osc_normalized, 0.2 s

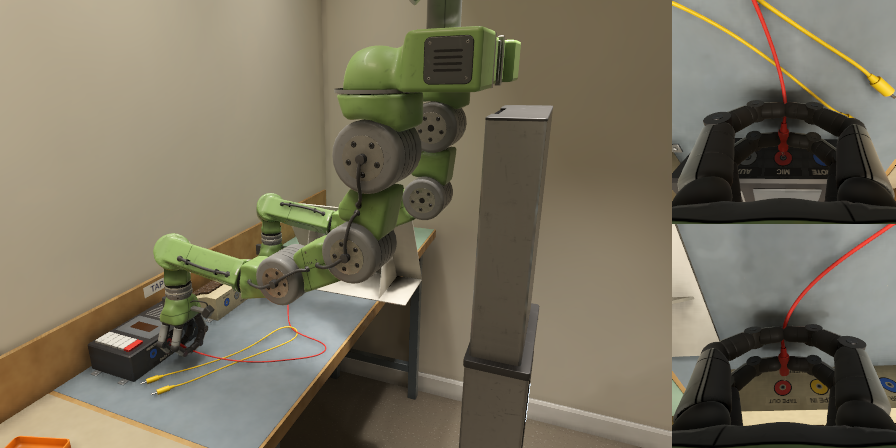R 566 -208 30, 2 1 -100, 0 100 1, 0, tips 18 -6 129, 18 6 130, -18 10 128, -18 -11 128. L 579 165 27, 2 0 -100, 0 100 0, 0, tips 19 6 130, 18 -5 129, -18 -10 129, -18 10 128. Base. Camera -179 914 660, 41 -86 -31, -91 -42 -2

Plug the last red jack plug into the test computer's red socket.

[0.000, 0.000, 0.000, 0.000, 0.000, 0.000, 1.00, 0.000, 0.000, 0.000, 0.000, 0.000, 0.000, 0.000, 0.000, 0.000, 0.000, 0.000, 0.000, 0.032, 0.003, -0.001, 0.000, 0.000, 0.000, 1.00, 0.000, 0.000, 0.000, 0.000, 0.000, 0.000, 0.000, 0.000, 0.000, 0.000, 0.000, 0.000, 0.000, 0.000, 0.000]
